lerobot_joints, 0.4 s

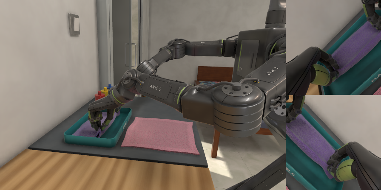R joints 89 13 -105 78 -135 56 -105, 622 11 43, 15 -1 -99, 97 18 15, 0, tips 18 41 123, 24 55 125, 7 54 125, -10 43 56, -22 42 51. L joints 66 42 -70 88 46 -54 37, 627 194 45, 15 -1 -99, -96 23 -15, 0, tips 16 -42 123, 24 -56 125, 6 -55 124, -10 -43 56, -22 -42 51. Torso joints 395. Base. Camera 416 800 346, 10 -96 -28, -99 -11 2
{"right_j1.pos": 88.6, "right_j2.pos": 12.7, "right_j3.pos": -105.3, "right_j4.pos": 77.9, "right_j5.pos": -134.6, "right_j6.pos": 55.6, "right_j7.pos": -105.4, "right_grip.pos": 0, "right_thumb_x.pos": 17.6, "right_thumb_y.pos": 41.2, "right_thumb_z.pos": 122.7, "right_index_x.pos": 24.2, "right_index_y.pos": 55.3, "right_index_z.pos": 125.4, "right_middle_x.pos": 6.9, "right_middle_y.pos": 53.8, "right_middle_z.pos": 124.8, "right_ring_x.pos": -10.2, "right_ring_y.pos": 43.4, "right_ring_z.pos": 55.7, "right_little_x.pos": -22.0, "right_little_y.pos": 41.8, "right_little_z.pos": 50.5, "left_j1.pos": 66.0, "left_j2.pos": 42.3, "left_j3.pos": -70.5, "left_j4.pos": 88.3, "left_j5.pos": 45.5, "left_j6.pos": -53.8, "left_j7.pos": 37.0, "left_grip.pos": 0, "left_thumb_x.pos": 16.0, "left_thumb_y.pos": -42.1, "left_thumb_z.pos": 122.9, "left_index_x.pos": 23.8, "left_index_y.pos": -56.3, "left_index_z.pos": 124.9, "left_middle_x.pos": 5.6, "left_middle_y.pos": -55.3, "left_middle_z.pos": 124.4, "left_ring_x.pos": -10.1, "left_ring_y.pos": -43.3, "left_ring_z.pos": 55.8, "left_little_x.pos": -21.8, "left_little_y.pos": -41.7, "left_little_z.pos": 51.0, "t1.pos": 395.4, "forward.pos": 0.0, "left.pos": 0.0, "turn_left.pos": 0.0}

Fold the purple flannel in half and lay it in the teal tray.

{"right_j1.pos": 87.6, "right_j2.pos": 12.9, "right_j3.pos": -105.6, "right_j4.pos": 78.8, "right_j5.pos": -132.9, "right_j6.pos": 56.1, "right_j7.pos": -105.5, "right_grip.pos": 0, "right_thumb_x.pos": 17.6, "right_thumb_y.pos": 58.3, "right_thumb_z.pos": 115.5, "right_index_x.pos": 21.3, "right_index_y.pos": 43.4, "right_index_z.pos": 120.4, "right_middle_x.pos": 5.8, "right_middle_y.pos": 44.9, "right_middle_z.pos": 120.3, "right_ring_x.pos": -10.3, "right_ring_y.pos": 43.7, "right_ring_z.pos": 55.6, "right_little_x.pos": -21.4, "right_little_y.pos": 41.3, "right_little_z.pos": 50.8, "left_j1.pos": 65.2, "left_j2.pos": 42.9, "left_j3.pos": -71.2, "left_j4.pos": 89.3, "left_j5.pos": 46.8, "left_j6.pos": -54.7, "left_j7.pos": 37.3, "left_grip.pos": 0, "left_thumb_x.pos": 18.0, "left_thumb_y.pos": -60.0, "left_thumb_z.pos": 115.0, "left_index_x.pos": 21.8, "left_index_y.pos": -45.9, "left_index_z.pos": 121.0, "left_middle_x.pos": 5.3, "left_middle_y.pos": -47.4, "left_middle_z.pos": 120.8, "left_ring_x.pos": -10.3, "left_ring_y.pos": -43.6, "left_ring_z.pos": 55.6, "left_little_x.pos": -21.4, "left_little_y.pos": -41.7, "left_little_z.pos": 51.0, "t1.pos": 394.6, "forward.pos": 0.0, "left.pos": 0.0, "turn_left.pos": 0.0}
